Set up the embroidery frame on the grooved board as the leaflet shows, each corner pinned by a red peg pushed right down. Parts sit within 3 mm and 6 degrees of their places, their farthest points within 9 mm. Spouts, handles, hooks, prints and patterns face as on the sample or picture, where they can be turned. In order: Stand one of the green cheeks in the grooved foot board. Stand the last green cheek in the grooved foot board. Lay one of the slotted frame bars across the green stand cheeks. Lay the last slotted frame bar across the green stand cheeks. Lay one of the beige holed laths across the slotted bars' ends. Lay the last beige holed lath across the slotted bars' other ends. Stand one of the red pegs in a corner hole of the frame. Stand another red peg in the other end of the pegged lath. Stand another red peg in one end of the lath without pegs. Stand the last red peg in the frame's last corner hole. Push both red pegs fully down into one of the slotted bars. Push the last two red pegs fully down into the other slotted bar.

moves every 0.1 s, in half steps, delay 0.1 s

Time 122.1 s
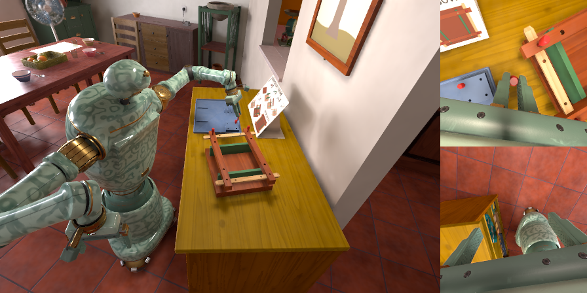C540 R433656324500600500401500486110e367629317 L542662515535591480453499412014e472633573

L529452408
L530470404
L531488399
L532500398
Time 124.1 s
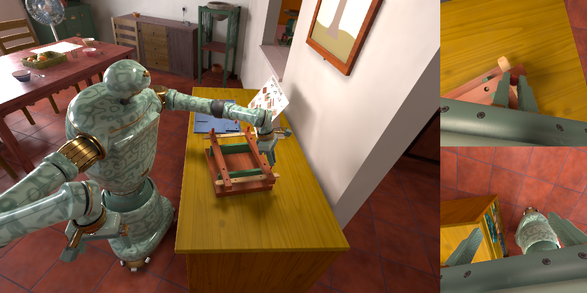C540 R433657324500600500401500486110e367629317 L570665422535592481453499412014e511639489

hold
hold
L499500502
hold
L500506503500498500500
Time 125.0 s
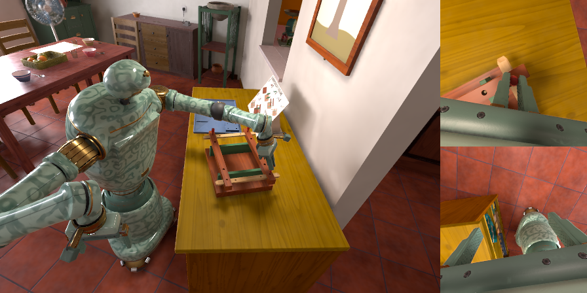C540 R433657324500600501401500486110e367629317 L571670423535592482454500411014e510641489

L499508502
L500508503
L499510502
L499508502
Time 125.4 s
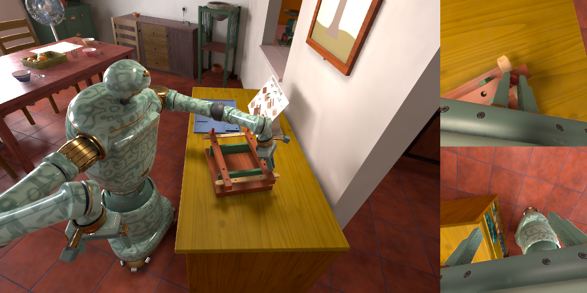C540 R433656324500600501401500486110e367629317 L571671423535592482454500411014e510642489

L497510500
hold
L500508500502500501500
hold
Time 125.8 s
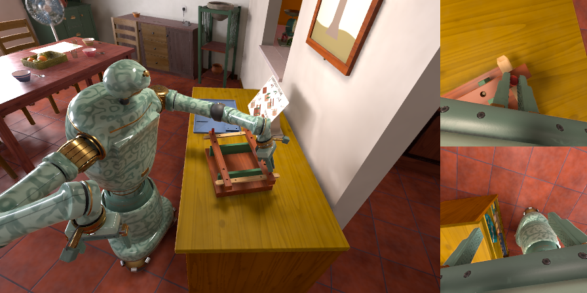C540 R433656324500600500401500486110e367629317 L571672423536592481454500411014e510642490

hold
L499504502
L499500502502500501516
hold
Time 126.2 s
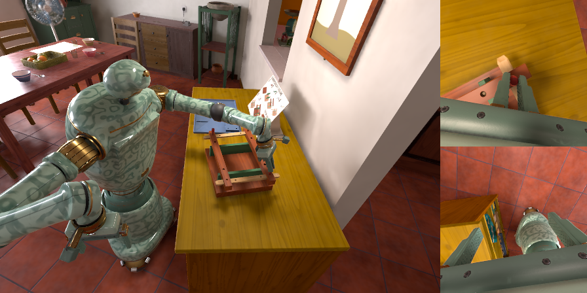C540 R433657324500600501401500486110e367629317 L571672423535592482454500411023e510642490

hold
hold
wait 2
L500484500
L499468502
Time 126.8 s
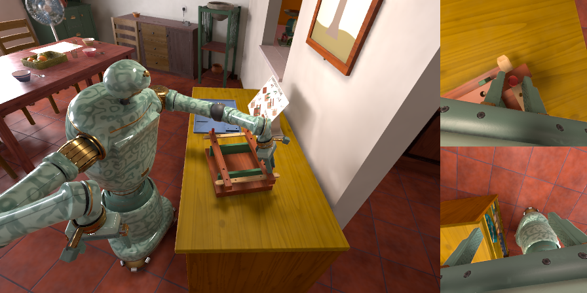C540 R433656324500600500401500486110e367629317 L571672423535592482454500411030e510641489

L497448510
L494438523
L487450556
L480476586502500504500
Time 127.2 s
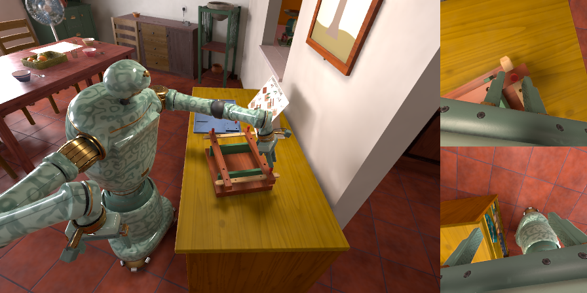C540 R433656324500600501401500486110e367629317 L570661426535592482454500411030e511637494

L477496607
L476502611501500506500
L474506614502500507500
L475506613
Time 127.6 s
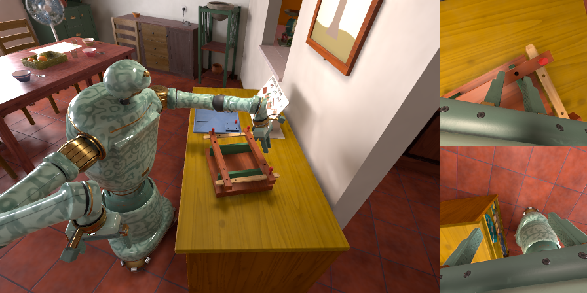C540 R433656324500600501401500486110e367629317 L565660448533593483454500411030e511640515

L475506613503500505500
L475504613503500505500
L473504611502502507500
L474506614502502507500
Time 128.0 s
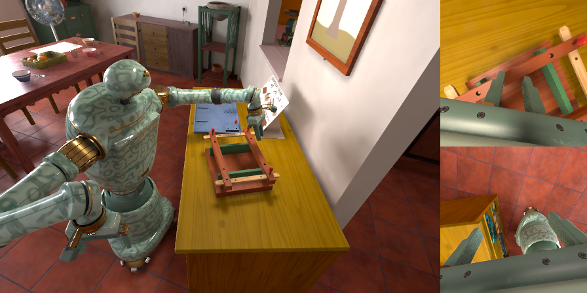C540 R433656324500600501401500486110e367629317 L561661471531594484454500411030e505640536

L475506613503500505500
L473506611503500505500
L473506611502500507500
L475508613502500507500
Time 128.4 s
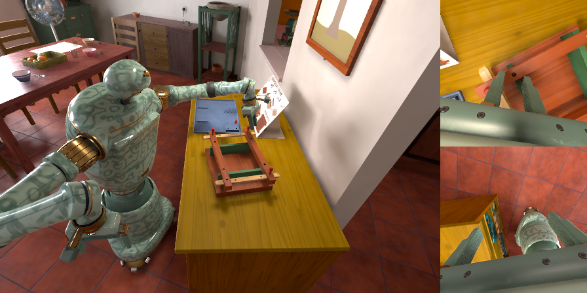C540 R433656324500600501401500486110e367629317 L556662494527595485453500411030e495640553

L476516611
L476526605502500504503
L477538604503500505500
L478548600
